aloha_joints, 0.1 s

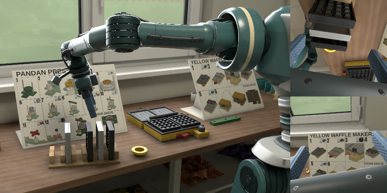R joints 19 76 -23 135 13 -26 -123, 488 -221 393, 89 44 -7, 45 -88 13, 110. L joints 62 100 -80 81 114 -79 -117, 289 594 184, 2 -29 -96, 100 -6 4, 110. Torso joints 471. Base. Camera -841 688 563, 93 -23 -29, -23 -97 3
[1.090, 1.748, -1.402, 1.415, 1.987, -1.376, -2.050, 1.00, 0.329, 1.327, -0.394, 2.365, 0.234, -0.450, -2.146, 1.00, 0.471, 0.000, 0.000, 0.000]

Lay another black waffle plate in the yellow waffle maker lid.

[1.059, 1.675, -1.456, 1.174, 2.103, -1.439, -2.188, 1.00, 0.326, 1.328, -0.392, 2.364, 0.232, -0.449, -2.144, 1.00, 0.471, 0.000, 0.000, 0.000]
